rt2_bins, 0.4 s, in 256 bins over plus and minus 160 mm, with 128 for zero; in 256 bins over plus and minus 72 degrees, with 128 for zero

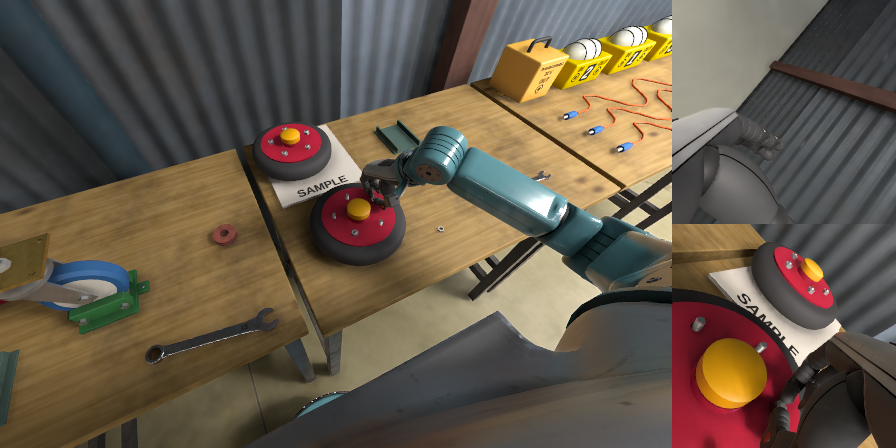R 472 -289 54, -1 0 -100, 99 13 -1, 0, tips 18 36 106, 18 60 108, 7 44 71. L 434 438 631, 100 -9 2, -8 -96 -26, 96, tips 15 12 123, 21 -106 124, 4 -106 125. Base. Head -25 54. Camera 134 -31 535, 53 -25 -81, -42 -91 0

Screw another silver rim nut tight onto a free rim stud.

0 128 128 128 128 127 132 248 126 110 139 126 145 139 128 128 130 128 128 128 128 128 128 0 128 128 128 128 128 128 128 128 128 128 128 128 128 128
